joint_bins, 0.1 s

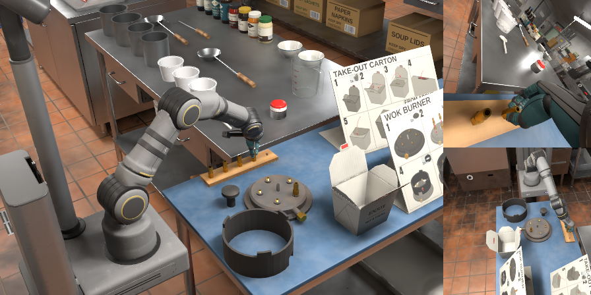R joints -5 40 10 88 32 24 -58, 575 183 923, -1 0 -100, 73 68 0, 8, tips 13 28 105, 21 48 106, 5 49 105. Torso joints 575. Base. Camera -234 -1020 1906, 42 72 -55, 85 -53 -5

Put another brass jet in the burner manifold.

127 128 128 128 128 128 129 0 128 128 128 128 128 128 128 128 128 128 128 128 128
